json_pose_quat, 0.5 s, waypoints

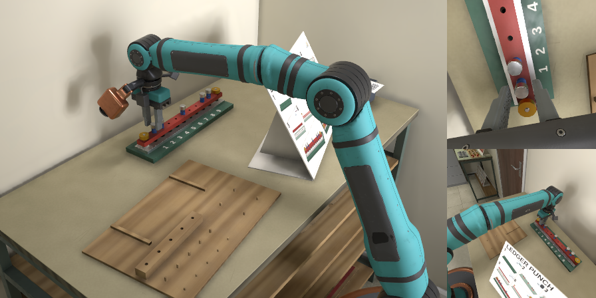R 858 97 86, 0 0 -100, -100 -7 0, 32. Base. Camera -143 1001 878, 53 -65 -55, -78 -63 0
{"arm": {"position": [0.858, 0.097, 0.086], "rotation": [0.001, 0.731, -0.683, -0.002], "gripper": 0.032}, "base": [0.000, 0.000, 0.000]}

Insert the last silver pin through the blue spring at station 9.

{"arm": {"position": [0.858, 0.098, 0.125]}}
